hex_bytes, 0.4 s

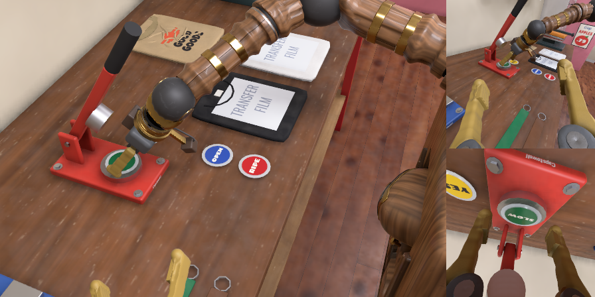R -189 673 655, -51 83 21, -38 1 -93, 80. L -104 526 298, -11 6 99, 90 -42 12, 100. Camera 1594, 0 71 70, 100 0 0

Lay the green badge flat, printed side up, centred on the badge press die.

95A8034AC80C7F4815089800800800800800800000
